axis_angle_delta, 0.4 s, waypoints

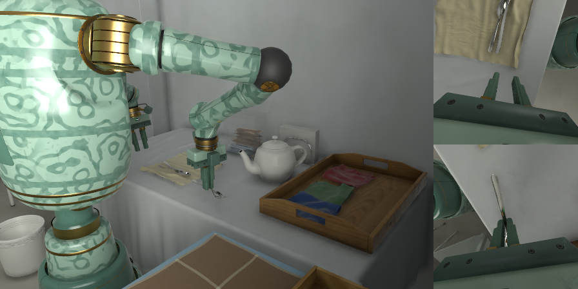R 330 -190 54, 0 3 -100, 98 -19 0, 7. L 379 221 79, 1 -25 -97, -100 -1 -1, 28. Base. Camera -332 -884 495, 68 66 -31, 69 -72 -5

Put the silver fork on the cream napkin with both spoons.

right position: 4.6 14.5 0.7; rotation: -0.20 0.01 0.98 5.7; gripper: 0.5
left position: 0.0 0.0 0.0
